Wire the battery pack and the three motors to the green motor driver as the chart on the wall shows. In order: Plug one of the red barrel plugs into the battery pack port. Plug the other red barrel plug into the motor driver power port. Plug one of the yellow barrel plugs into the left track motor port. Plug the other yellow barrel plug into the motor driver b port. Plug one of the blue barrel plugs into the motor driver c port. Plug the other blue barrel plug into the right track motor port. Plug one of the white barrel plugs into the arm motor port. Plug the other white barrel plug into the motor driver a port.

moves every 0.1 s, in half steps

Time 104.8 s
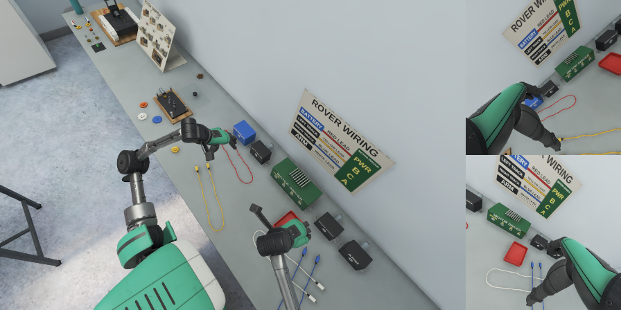C560 R547701290500600501587500549096t515488623i521606624m504606625r487607622l472604602e542683199 L493702370500600500413500450096t515512623i521394624m504394625r487393622l472396602e407708361

hold
R498492500 L498494500
R496478498e500492502 L496480498e504492501
R494462497500500498500e498478502 L497462496500500498500e506478501
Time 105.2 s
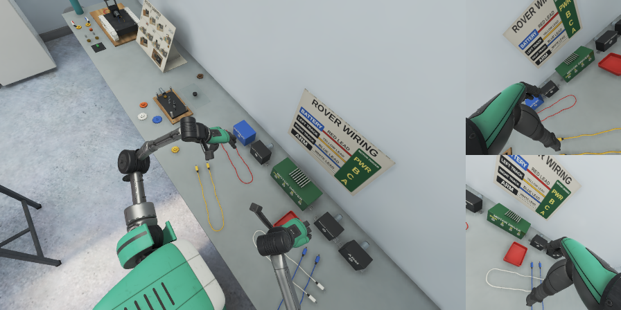C560 R546698290500600501587500549096t515488623i521606624m504606625r487607622l472604602e542682199 L493699369500600500413500450096t515512623i521394624m504394625r487393622l472396602e408707361

R494448497e492462501 L497448496e504462499
R494440497500500498500e490456503 L494440497e510458499
R498446498e488456500 L496444499e510458497
R502452500e488458498 L502454500e506460497
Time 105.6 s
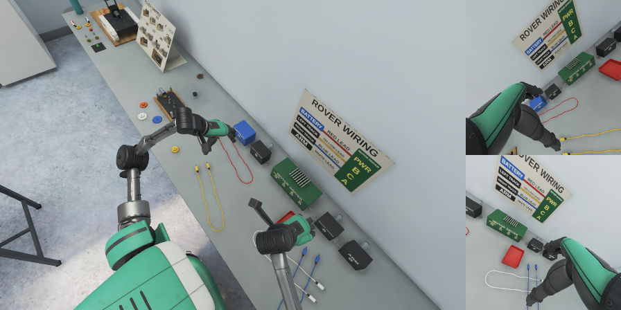C560 R546686290501600501587499549096t515488623i521606624m504606625r487607622l472604602e540674200 L492688369501600501413501450096t515512623i521394624m504394625r487393622l472396602e410699361

R502462500e490462499 L502460500e502462496
R500460500e490462499 L502460500e502462496
R500458500e490460497 L500460500e502462496
R500460500e490458497 L500460500e502462496
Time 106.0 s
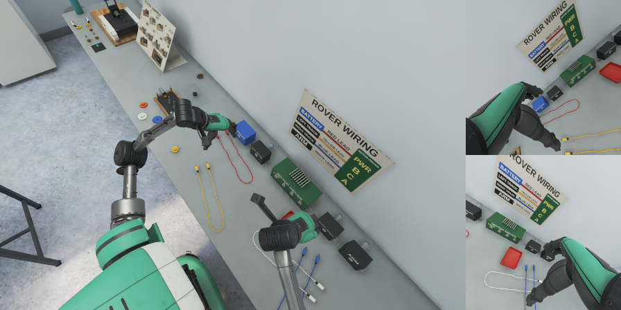C560 R546678290501600501587499549096t515488623i521606624m504606625r487607622l472604602e538666200 L492680369501600501413501450096t515512623i521394624m504394625r487393622l472396602e410691360

R500456502e488454498 L502456500e507462495
R502458502500500502500e490456499 L504456502e511462495
R504464502e492460499 L504464501e509468495
R506476501e494470497 L504478502500500502500e504478497
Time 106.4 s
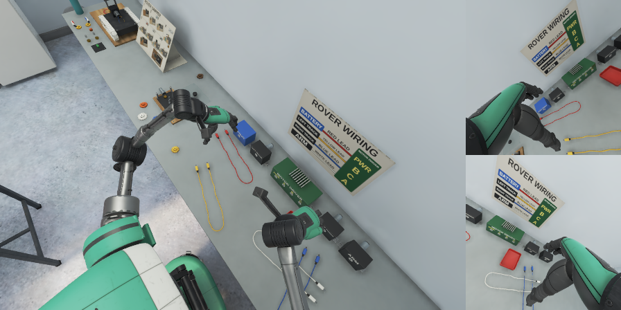C560 R546670290500600501587500549096t515488623i521606624m504606625r487607622l472604602e536657199 L493671369501600501413501450096t515512623i521394624m504394625r487393622l472396602e412684359

R504492501 L504494501e506496499
R502502500 Le508508501
Re502504502 Le506506501
hold
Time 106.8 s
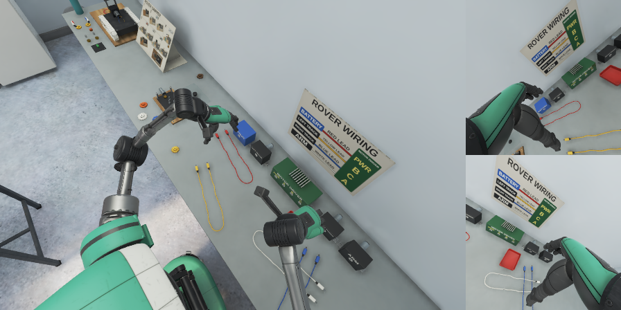C560 R547670290500600501587500549096t515488623i521606624m504606625r487607622l472604602e536656199 L493672370500600501413500450096t515512623i521394624m504394625r487393622l472396602e413684359

hold
hold
Rm500499500
Ri498500500m500485500r500492501l500499501
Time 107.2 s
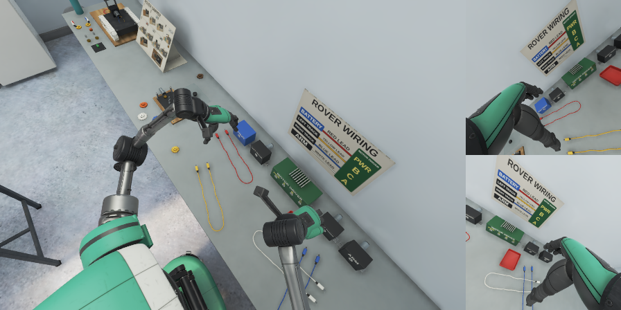C560 R546670290500600501587500549096t515488623i521606624m504605625r487606622l472604602e536656199 L493671369500600501413500450096t515512623i521394624m504394625r487393622l472396602e413683359

Ri496500500m500453485r500462496l502480507
Ri495500500m501446465r502438471l505448498
Rm502461454r503449450l507439471
Ri498500500m502484466r503476452l505461452
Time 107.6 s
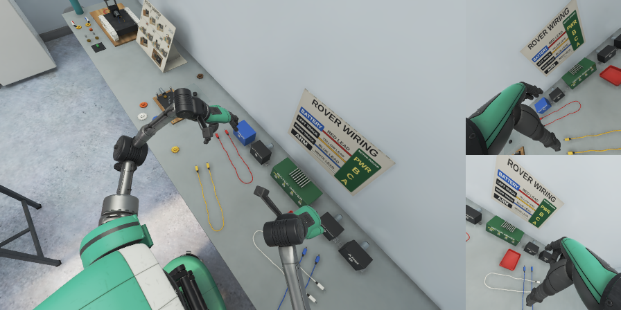C560 R547670290500600501587500549072t515488623i516604624m505546584r490541582l478542587e536656199 L493671369500600501413500450096t515512623i521394624m504394625r487393622l472396602e413683359

Rl502488465
R500500500r500500492l500501484
hold
Rr500500499l500501497 B500501500
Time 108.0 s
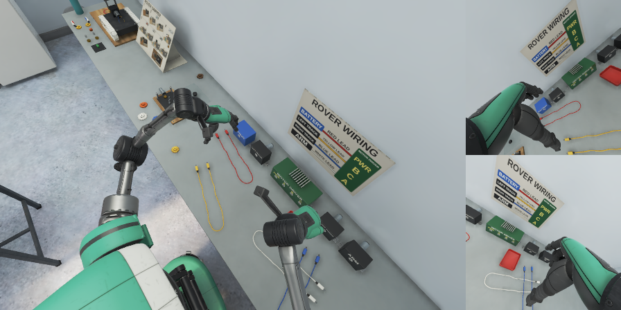C560 R547670290500600501587500549071t515488623i515606624m506543575r490540567l479539561e536656199 L493671369500600501413500450096t515512623i521394624m504394625r487393622l472396602e413683359

B500504500
B500508501
B500513501
B500518502
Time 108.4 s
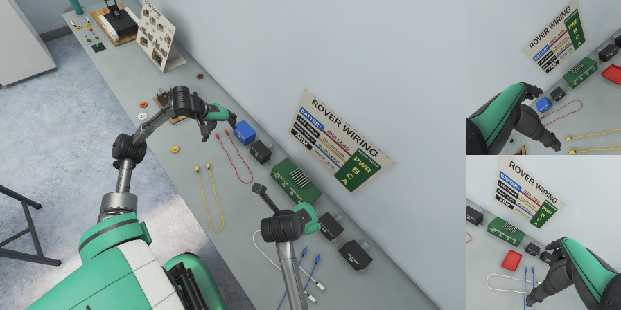C560 R545670293500600501587500549071t515488623i515606624m506543575r490540566l478539560e534656202 L491671372500600501413500450096t515512623i521394624m504394625r487393622l472396602e412683361

B500523502
B500528502
B500532502
B500536503
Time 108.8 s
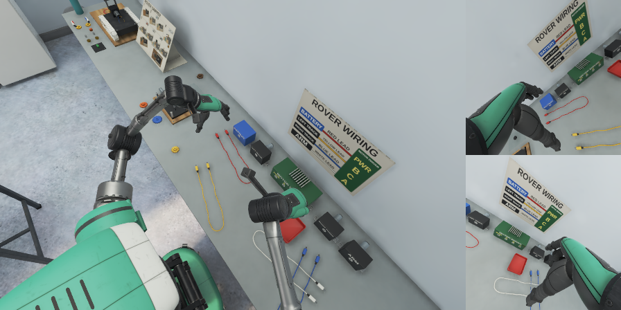C560 R540670303500600501587500550071t515488623i515606624m506543575r490540566l478539560e529656212 L486671381500600501414500450096t515512623i521394624m504394625r487393622l472396602e406683371

B500539504
B501544504
B501547504
B500551504
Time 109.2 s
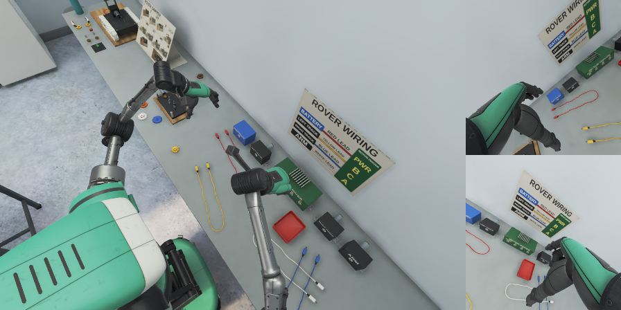C560 R529670321500600501586500551071t515488623i515606624m506543575r490540566l478539560e521656228 L474671399500600501414500448096t515512623i521394624m504394625r487393622l472396602e396683385

B500553504
R498498500 B500556505
B500558505
B500561505
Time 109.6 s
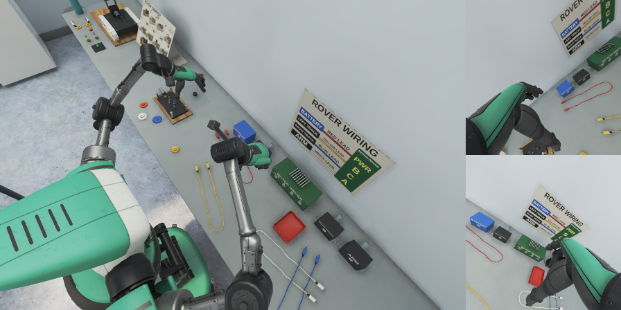C560 R517670342500600501585500552071t515488623i515606624m506543575r490540566l478539560e510656248 L461671420500600501415500447096t515512623i521394624m504394625r487393622l472396602e383683404

B500563505
B500564506
B500565506
B501566505
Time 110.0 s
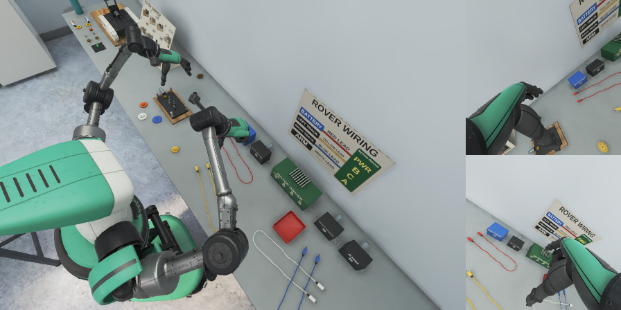C560 R504670363500600501585500553071t515488623i515606624m506543575r490540566l478539560e497656272 L447671440500600501416500446096t515512623i521394624m504394625r487393622l472396602e368683426

B500566505
B500566505
B500566506
B501566506
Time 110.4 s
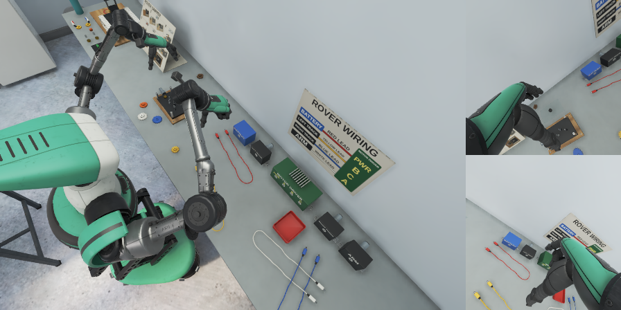C560 R487670390500600501584500555071t515488623i515606624m506543575r490540566l478539560e484656296 L428671466500600501417500445096t515512623i521394624m504394625r487393622l472396602e352683448

B500564506
B500563505
B500561505
B500559505
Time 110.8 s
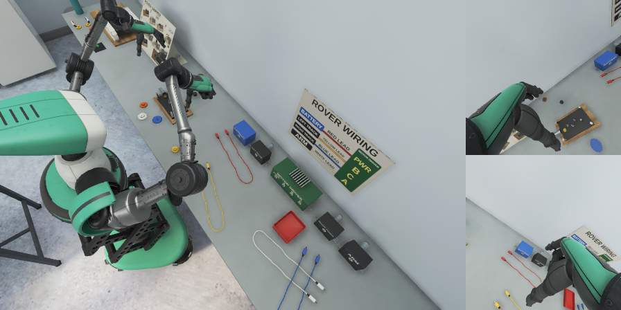C560 R472670413500600501583500556071t515488623i515606624m506543575r490540566l478539560e470656319 L413671488500600501417500443096t515512623i521394624m504394625r487393622l472396602e336683469

B500557505
B500554504
B501551504
B500548504
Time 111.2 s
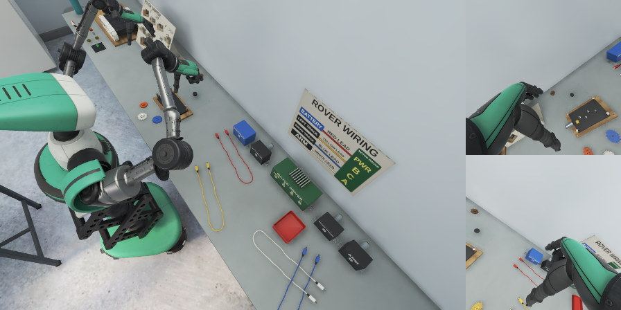C560 R459670433500600501582500557071t515488623i515606624m506543575r490540566l478539560e458656339 L399671507500600501418500442096t515512623i521394624m504394625r487393622l472396602e322683487

B500545504
B500541503
B501536503
B500532503
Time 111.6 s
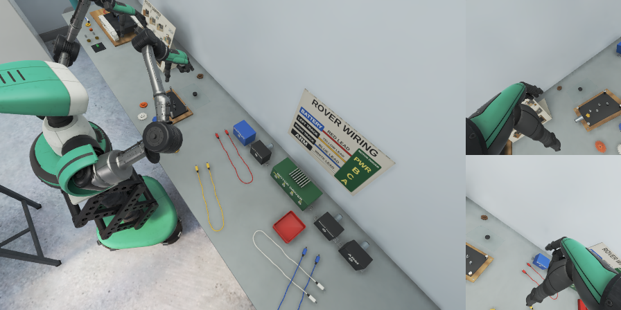C560 R449670447500600501582500558071t515488623i515606624m506543575r490540566l478539560e449656354 L388672520500600501419500442096t515512623i521394624m504394625r487393622l472396602e311683500

B500528503
B500524502
B500519501
B500515501
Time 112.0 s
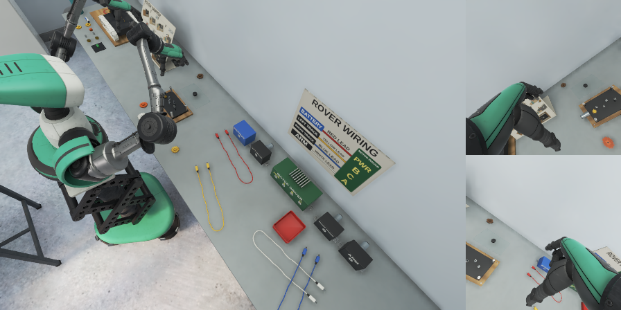C560 R444670455500600501581500558071t515488623i515606624m506543575r490540566l478539560e443656362 L382672528500600500419500441096t515512623i521394624m504394625r487393622l472396602e305683508

B500510501
B500505501
hold
hold
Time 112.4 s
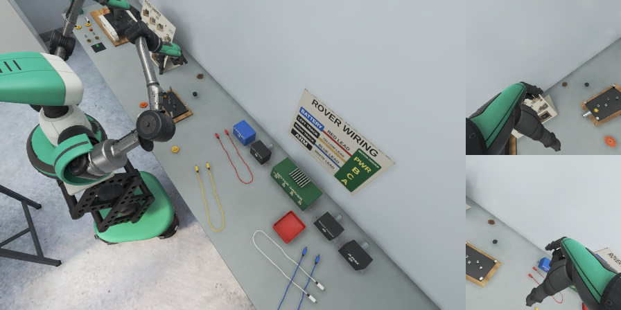C560 R443670456500600501581500558071t515488623i515606624m506543575r490540566l478539560e442656365 L381671529500600501419500441096t515512623i521394624m504394625r487393622l472396602e303683510

L500498498
hold
hold
hold
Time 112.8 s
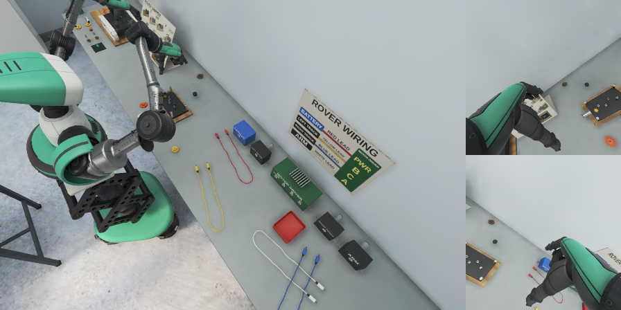C560 R443670456500600501581500558071t515488623i515606624m506543575r490540566l478539560e442656365 L381671529500600501419500441096t515512623i521394624m504394625r487393622l472396602e303683510

hold
R504506497t500501500i500499500
R508514497t500506502i500494502
R513522496t500511501i500489501
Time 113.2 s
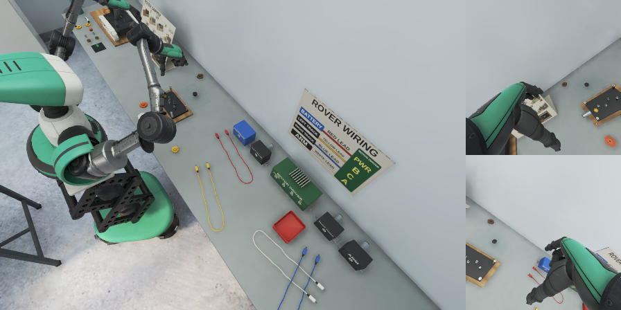C560 R444672456500600501581499558066t515491624i515602625m506543575r490540566l478539560e442656364 L381671529500600501419500441096t515512623i521394624m504394625r487393622l472396602e303683510

R513524494t500515501i500485501
R509518495i500489500
Rt500510500i500490500
Rt500511500i500488500
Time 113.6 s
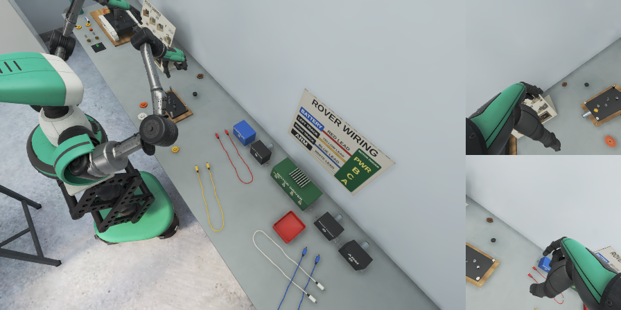C560 R446675455500600501581500558042t515507625i515585626m506543575r490540566l478539560e444658363 L381671529500600501419500441096t515512623i521394624m504394625r487393622l472396602e303683510

Rt500512500i500489500
Rt500510500i500489500
Rt500509500i500488500
Rt500509500i500494500
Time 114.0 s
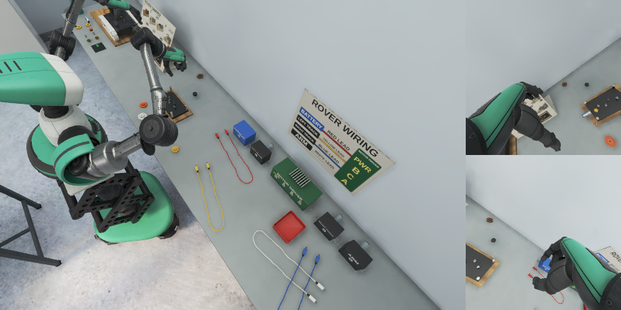C560 R446675455500600501581500558023t515519625i515572626m506543575r490540566l478539560e444658363 L381671529500600501419500441096t515512623i521394624m504394625r487393622l472396602e303683510

Rt500502500
R498500502502500502500t501508498i501490498m500500498r500501499l501500499
R493504505505500507500t500501500i500497500m500500499r500501500l501500500
R488508513508502513500t500504499i500497499
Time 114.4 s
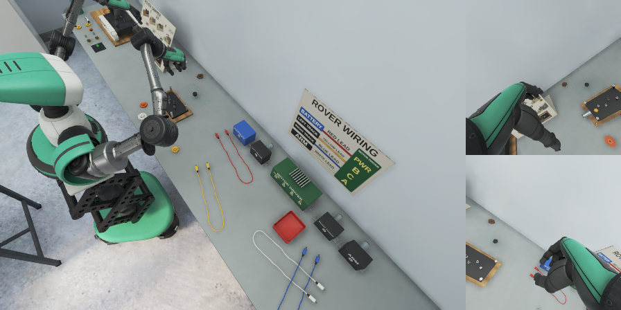C560 R445675456498600502581500558012t516526624i516563625m507543573r490540565l479539559e444659363 L381671529500600501419500441096t515512623i521394624m504394625r487393622l472396602e303683510

R481514522514504520500t500513497i501489497m500500498r500500498l500500498
R472516531520506529500t499501500i499502500m500500501r500500501l500499500e508520501
R463518538525508538500r500500501l500500501e508520501
R456516543530512546500t500494502l500500501e510528497
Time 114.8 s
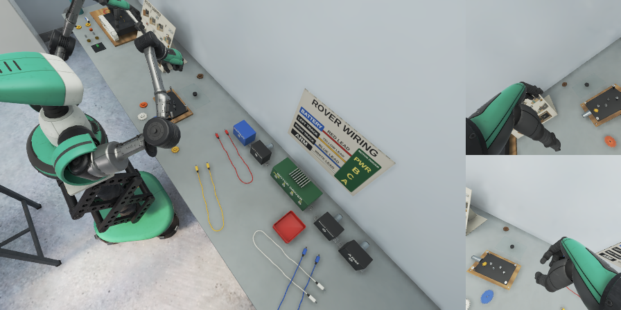C560 R438679463476595518583511555011t515528624i515565625m507543574r490540566l479539560e445662363 L381671529500600501419500441096t515512623i521394624m504394625r487393622l472396602e303683510

R448516546531514556500e512536500
R443510547533518569500e514542498
R441498549534522579500
R443488547533526589500
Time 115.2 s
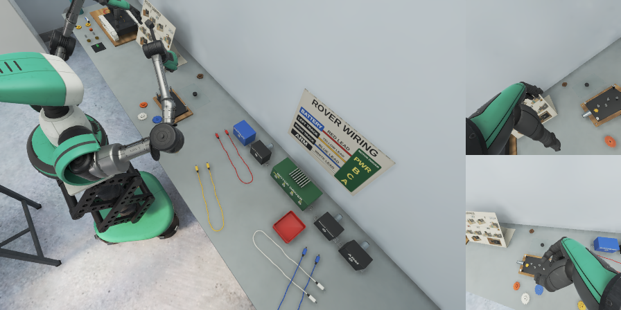C560 R427679473444573539580534550013t515527625i515566625m507543575r490540566l479539560e448670363 L381671529500600501419500441096t515512623i521394624m504394625r487393622l472396602e303683510

R448476544529530601500e512558498
R458464541526532612500e511562493
R473452535521534622500e509564493
R494446529515536631500e507568491
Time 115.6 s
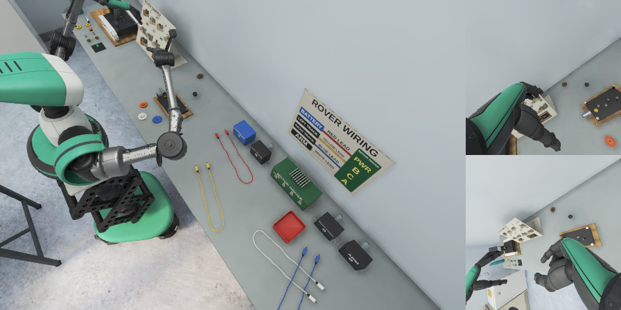C560 R417668483424502565540580545013t515527625i515566625m507543575r490540566l479539560e450682363 L381671529500600501419500441096t515512623i521394624m504394625r487393622l472396602e303683510

R519442523510534640500e504570486
R545446514507532650500
R570456505504528656500
R593472498501524662500
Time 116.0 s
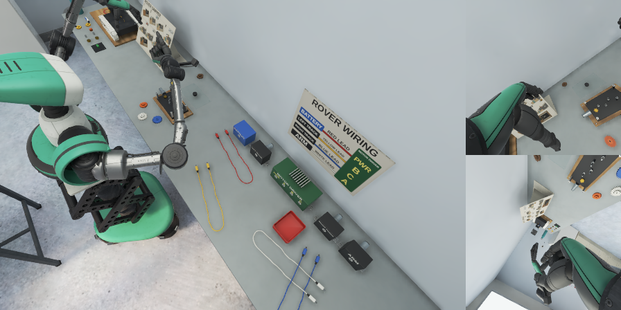C560 R429656486474441577460579547013t515527625i515566625m507543575r490540566l479539560e450696360 L381671529500600501419500441096t515512623i521394624m504394625r487393622l472396602e303683510

R614490493499520665500
R631514485500516667500e485576476
R638540476504512668500e481580475
R639566468511512667500e477580473
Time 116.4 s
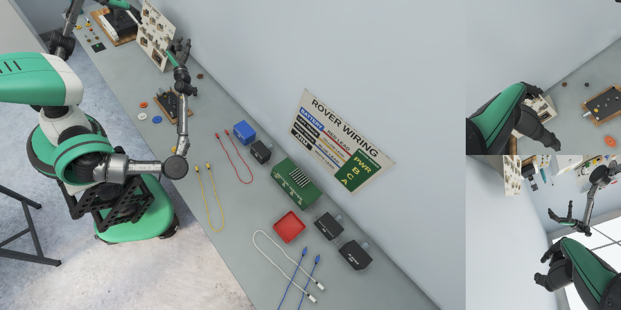C560 R458661483549456576415498553013t515527625i515566625m507543575r490540566l479539560e448710356 L381671529500600501419500441096t515512623i521394624m504394625r487393622l472396602e303683510

R636590459515512663500
R629608452520512660500
R620624447524514654500e470562468
R604636441529520647500e470556468
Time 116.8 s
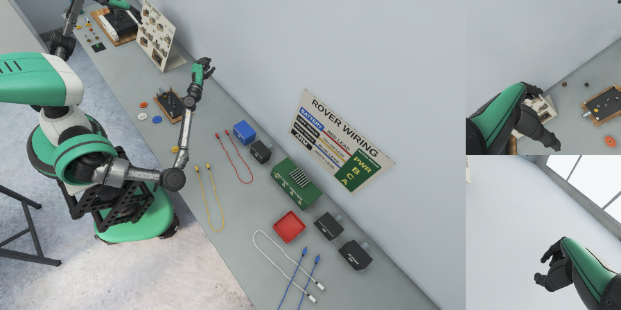C560 R484686473570518569470420552013t515527625i515566625m507543575r490540566l479539560e443723349 L381671529500600501419500441096t515512623i521394624m504394625r487393622l472396602e303683510

R587642435532526639500e468550468
R571648433534528629500e468546468
R555646431533532619500e468540470
R542644429530536609500e470536470
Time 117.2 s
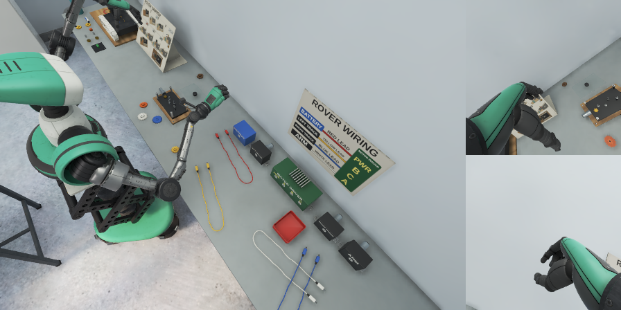C560 R497717460548557566554421529013t515527625i515566625m507543575r490540566l479539560e437732343 L381671529500600501419500441096t515512623i521394624m504394625r487393622l472396602e303683510

R529634429528538598500e471532472
R519626430525540588500e473526474
R508614435522540577500e475522477
R500600439520538567500e479518479
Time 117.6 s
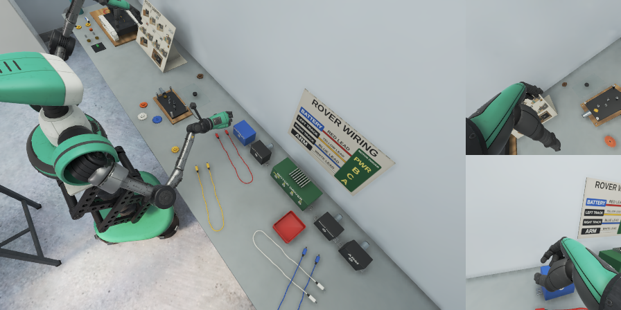C560 R500742446528568568593463498013t515527625i515566625m507543575r490540566l479539560e431737337 L381671529500600501419500441096t515512623i521394624m504394625r487393622l472396602e303683510

R495586445515534556500e482516482
R494572453510530546500e486512484
R493556461508524535500e487508488
R494542471505518527500e491506491
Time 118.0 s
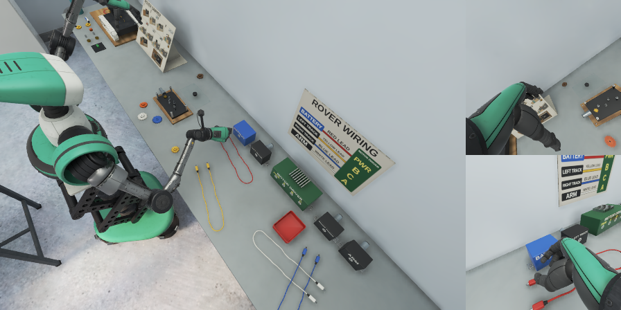C560 R498755438521570569597491479013t515527625i515566625m507543575r490540566l479539560e428740333 L381671529500600501419500441096t515512623i521394624m504394625r487393622l472396602e303683510

R495526479504512519500e495504493
R497514490501508508500e498502498
hold
R500500500500500500500
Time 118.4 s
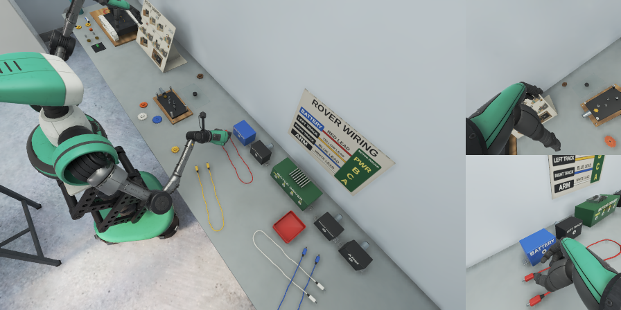C560 R497759435520570568596499473013t515527625i515566625m507543575r490540566l479539560e427741333 L381671529500600501419500441096t515512623i521394624m504394625r487393622l472396602e303683510

hold
hold
R501504506
R502512514
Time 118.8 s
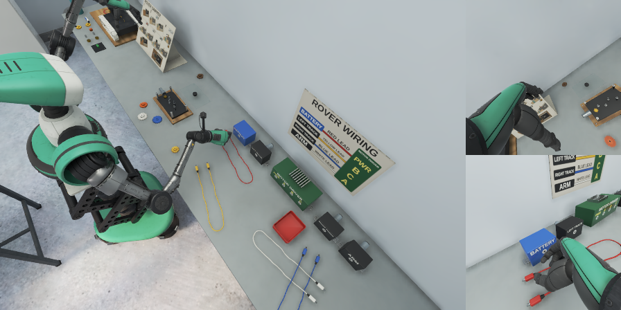C560 R498759435520570569596499473013t515527625i515566625m507543575r490540566l479539560e427741333 L381671529500600501419500441096t515512623i521394624m504394625r487393622l472396602e303683510

R507526527
R510534536500502500500
R512544544
R510546546500502500500
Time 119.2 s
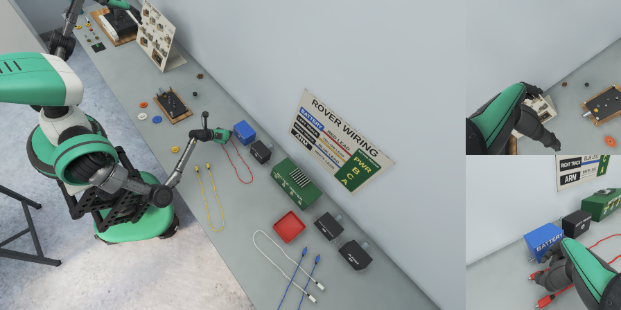C560 R499766442520570568596500472013t515527625i515566625m507543575r490540566l479539560e426743340 L381671529500600501419500441096t515512623i521394624m504394625r487393622l472396602e303683510

R510544536500502500500
R505540521
R503532508
R502524502
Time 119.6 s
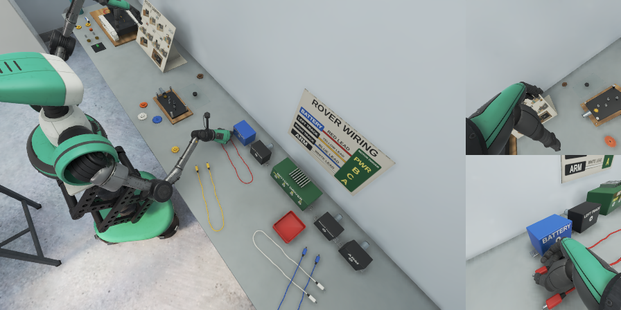C560 R501775447520570568596500472013t515527625i515566625m507543575r490540566l479539560e425745347 L381671529500600501419500441096t515512623i521394624m504394625r487393622l472396602e303683510

R500516498
R500510500
hold
Rt499500500
hold
R500502500
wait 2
Rt499506500i500496501
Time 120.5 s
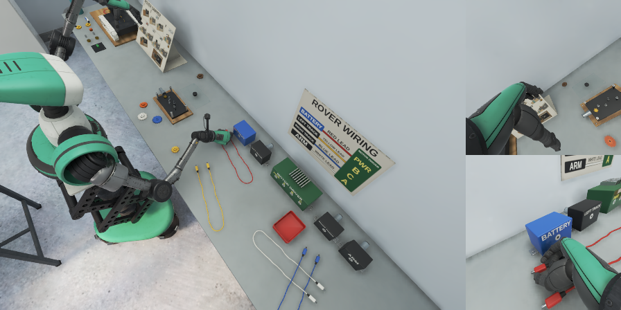C560 R501776447520570568596500472012t516527625i515566625m507543575r490540566l479539560e424745347 L381671529500600501419500441096t515512623i521394624m504394625r487393622l472396602e303683510

R500500500
Ri501495500
Rt499505499i501492499
R500500500t499505500i501493500
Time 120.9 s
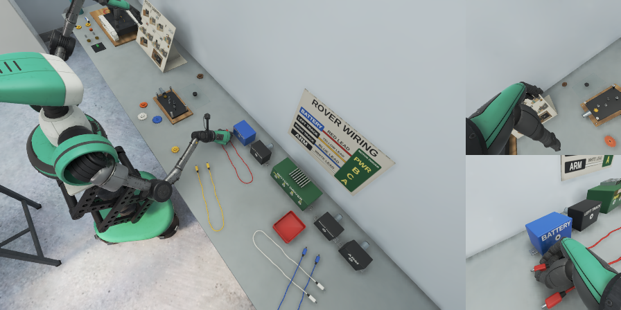C560 R501776447520570568596500472005t516532625i516562626m507543575r490540566l479539560e424745347 L381671529500600501419500441096t515512623i521394624m504394625r487393622l472396602e303683510

Rt499503499i500497499
Rt500509498i501491497m500500498r500500499l500500499
Rt500514496i502486496m500500497r500500497l501500497
Rt500510498i502491498m500500497
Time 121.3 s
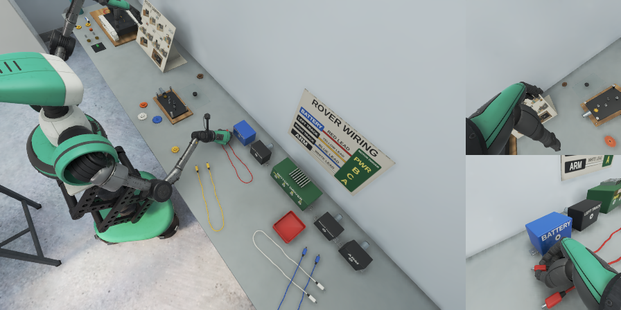C560 R501776447520570568596500472001t516534625i516558626m507544573r490540565l479539558e424745347 L381671529500600501419500441096t515512623i521394624m504394625r487393622l472396602e303683510

Rt499508498i501493498m500500497r500500497l501500497
Rm500500497r500500497
R500498500m500500497l500500498
R500492500m500500497r499501498l500501498
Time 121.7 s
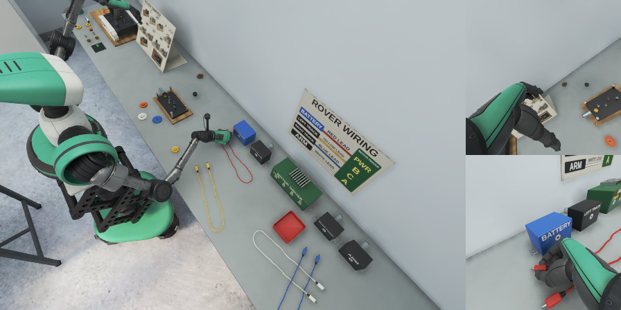C560 R501776447520570568596500472002t516534625i516558626m507544569r491540561l479539555e424745347 L381671529500600501419500441096t515512623i521394624m504394625r487393622l472396602e303683510

R500480498e509492495
R500466498500502500500e511490493
R495454489500508502500e507492493
R485446476501518504500e499500490
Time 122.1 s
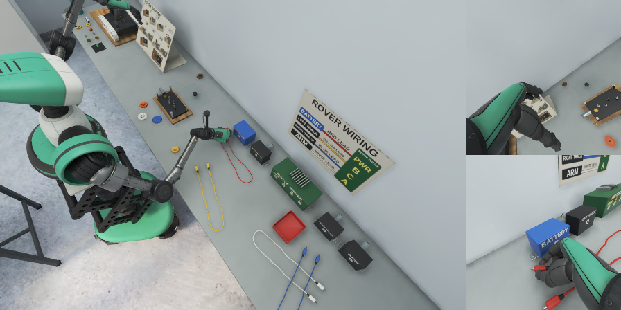C560 R500769446522571567595501468002t515534625i516558626m507544567r490541560l479540554e426744346 L381671529500600501419500441096t515512623i521394624m504394625r487393622l472396602e303683510

R479446461503528508500
R474458452503534510500t501509497i502491497m500500499r500501499
R476470451503536510500t501510497i502490497m500501498r500501498l500501499
R478480455503536510500t501512496i502489496m500501497r500501498l500501498
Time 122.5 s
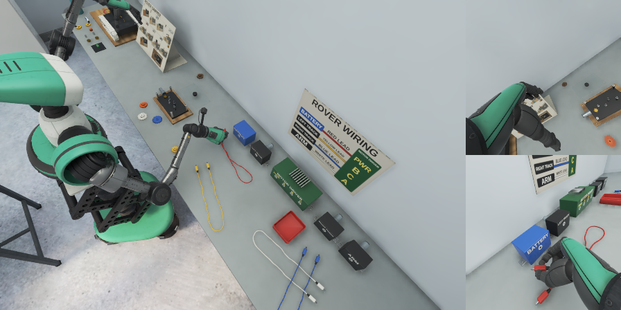C560 R496761436533571563585507447002t516534625i516558626m507544566r490542559l479541553e424745344 L381671529500600501419500441096t515512623i521394624m504394625r487393622l472396602e303683510

R483484458505536511500t501513496i502488496r500501498
R491490462505538511500t501514496i502487496m500500498r500501498l500501498
R500496466505538509500i502487495r500501498e495506520
R506502472505538509500e499502526
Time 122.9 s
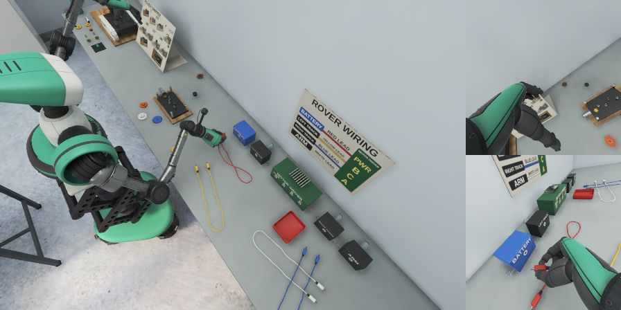C560 R495759429543571555568515428001t516534625i517558626m507545563r490543556l478542551e421747346 L381671529500600501419500441096t515512623i521394624m504394625r487393622l472396602e303683510

R515508476507538509500t501512496i501488496
R522512483507538509500t501511497i501490497
R532520490507536509500t500508498i500494498
R536528499507532507500i501492498m500500501r500499501l501499501
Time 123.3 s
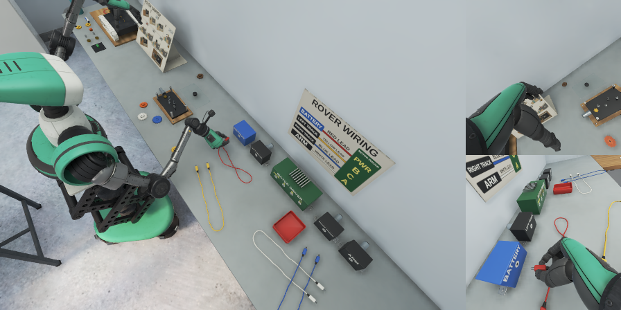C560 R500763425552572547547522415002t516534625i516558626m507545563r490543556l478542551e421747354 L381671529500600501419500441096t515512623i521394624m504394625r487393622l472396602e303683510

R537530507505524505500i501493498m500500502r500499502l501499502
R529526512502516502500t500509497i501491497
R519518511502508502500t501510497
R511510507t501511496i502489496m500500499r500501499l500500499
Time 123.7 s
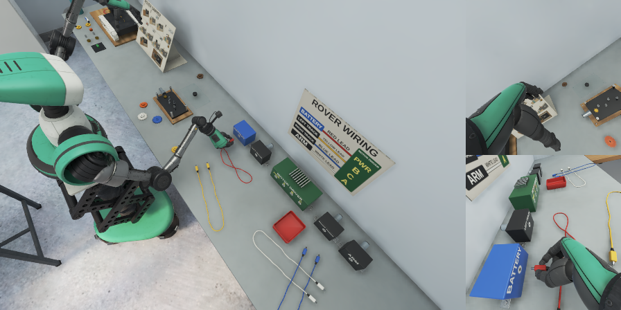C560 R505767427555572543538525411002t516534625i516558626m507545565r490542558l479541553e422745361 L381671529500600501419500441096t515512623i521394624m504394625r487393622l472396602e303683510

R508504503t500508498i501493498
Rm499500500r499500500l500500501
R500500500m500500501r500499501
Rm500500502
hold
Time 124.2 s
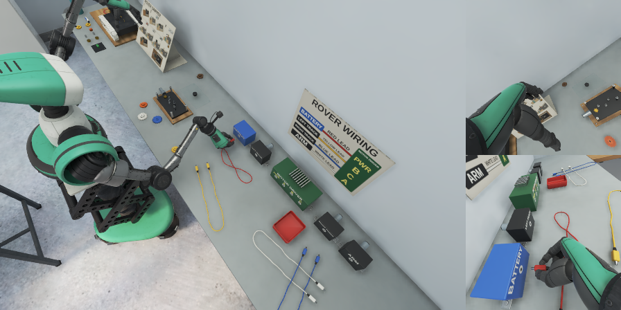C560 R506768428554572543538525411002t516534625i516558626m507545566r490542558l478541553e422745362 L381671529500600501419500441096t515512623i521394624m504394625r487393622l472396602e303683510

hold
R507498507500504500500
R514498516
R518498520498504502500
